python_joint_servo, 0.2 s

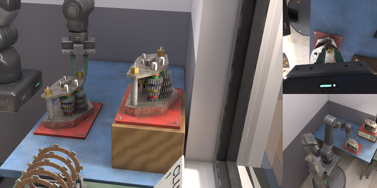R joints 6 24 107 0 49 -112, 418 -103 146, 0 0 -100, 96 28 0, 28. Torso joints 472. Base. Camera 748 -1104 566, -10 90 -44, 99 12 3
arm.servo_j([0.103, 0.418, 1.874, -0.001, 0.851, -1.953])
arm.gripper.move(0.028)
torso.move(0.472)
base.move(0.000, 0.000, 0.000)

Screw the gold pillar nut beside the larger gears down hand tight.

arm.servo_j([0.104, 0.417, 1.874, -0.001, 0.853, -2.250])
arm.gripper.move(0.013)
base.move(0.000, 0.000, -0.001)
